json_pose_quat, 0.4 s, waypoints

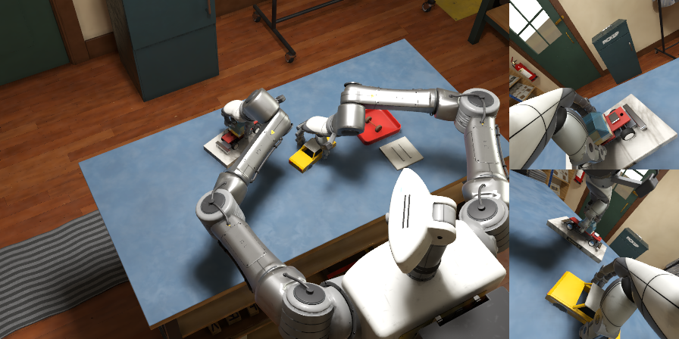R 657 -134 30, 0 0 -100, 95 30 0, 77, tips 11 5 134, 25 96 136, 7 99 136, -11 43 71. L 812 40 57, 1 0 -100, -95 -30 -1, 46, tips 13 -18 134, 26 -81 136, 6 -81 136, -12 -46 60. Base. Camera -300 551 1477, 53 -27 -80, -45 -89 0
{"right": {"position": [0.657, -0.134, 0.030], "rotation": [0.000, 0.592, 0.806, -0.001], "gripper": 0.077, "thumb": [0.011, 0.005, 0.134], "index": [0.025, 0.096, 0.136], "middle": [0.007, 0.099, 0.136], "ring": [-0.011, 0.043, 0.071]}, "left": {"position": [0.812, 0.040, 0.057], "rotation": [0.003, -0.805, 0.593, -0.005], "gripper": 0.046, "thumb": [0.013, -0.018, 0.134], "index": [0.026, -0.081, 0.136], "middle": [0.006, -0.081, 0.136], "ring": [-0.012, -0.046, 0.060]}, "base": [0.000, 0.000, 0.000]}

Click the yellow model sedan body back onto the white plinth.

{"right": {"position": [0.657, -0.135, 0.019], "rotation": [0.002, 0.593, 0.806, 0.002], "gripper": 0.049, "thumb": [0.014, 0.018, 0.134], "index": [0.025, 0.080, 0.136], "middle": [0.007, 0.081, 0.136], "ring": [-0.011, 0.044, 0.070]}, "left": {"position": [0.811, 0.040, 0.054], "rotation": [-0.001, -0.805, 0.593, 0.000], "gripper": 0.032, "thumb": [0.017, -0.033, 0.132], "index": [0.025, -0.075, 0.134], "middle": [0.007, -0.072, 0.133]}, "base": [0.000, 0.001, 0.000]}
